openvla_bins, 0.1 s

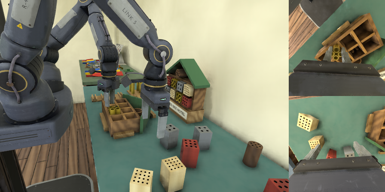R 24 89 520, -5 93 35, -37 -35 86, 110. L -164 32 772, -4 94 35, 39 -31 87, 29. Base. Camera 1201, 4 -94 -35

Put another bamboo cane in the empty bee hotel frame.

128 128 128 128 128 128 255 129 121 134 128 125 127 67 128 128 128
